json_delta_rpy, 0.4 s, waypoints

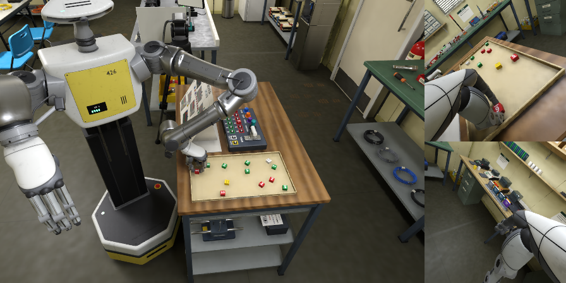R 606 -224 423, 0 0 -100, 100 0 0, 104, tips 9 -10 133, 25 112 135, 7 113 135, -11 113 131. L 401 233 22, 0 0 -100, -60 -80 0, 7, tips 16 -34 135, 16 -67 136, 7 -47 80, -11 -43 71. Base. Camera 1033 -152 899, -59 43 -69, 57 82 3

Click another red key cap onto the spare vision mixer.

{"right": {"position": {"x": 0.2, "y": -0.5, "z": -0.2}, "rotation": {"roll": 0.0, "pitch": -0.1, "yaw": 0.0}}, "left": {"position": {"x": 1.7, "y": 1.8, "z": 9.4}, "rotation": {"roll": 0.5, "pitch": 0.0, "yaw": -0.1}, "grip": 0.00, "thumb": {"thumb_x": 4.1, "thumb_y": -37.8, "thumb_z": -18.0}, "index": {"index_x": 7.4, "index_y": 35.6, "index_z": -18.8}, "middle": {"middle_x": 0.0, "middle_y": 0.0, "middle_z": -4.0}, "ring": {"ring_x": 0.0, "ring_y": 0.0, "ring_z": -4.2}}, "base": {"forward": -0.2, "left": 0.5, "turn_left": 0.0}}
